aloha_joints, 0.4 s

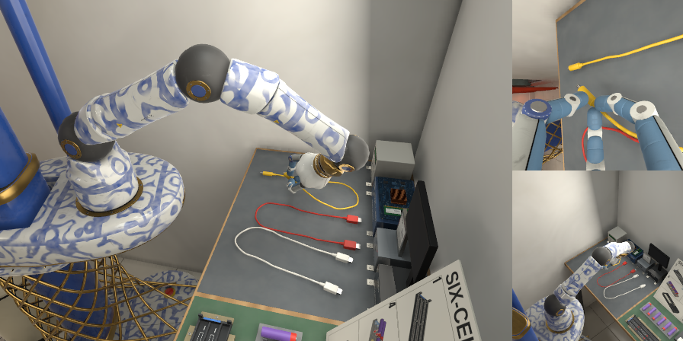R joints 22 55 17 77 20 78 44, 529 37 59, -33 59 -73, 35 -65 -68, 9, tips 0 -21 147, 8 0 143, -8 0 143. Torso joints 499. Base. Camera 392 -667 651, 4 79 -62, 100 -8 -4
[0.376, 0.964, 0.288, 1.342, 0.343, 1.358, 0.765, 0.06, 0.000, -0.021, 0.147, 0.008, 0.000, 0.143, -0.008, 0.000, 0.143, 0.499, 0.000, 0.000, 0.000]

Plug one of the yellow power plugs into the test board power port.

[0.438, 0.919, 0.286, 1.436, 0.483, 1.185, 0.884, 0.03, 0.000, -0.021, 0.147, -0.006, -0.001, 0.136, 0.004, -0.001, 0.137, 0.500, 0.000, 0.000, 0.000]
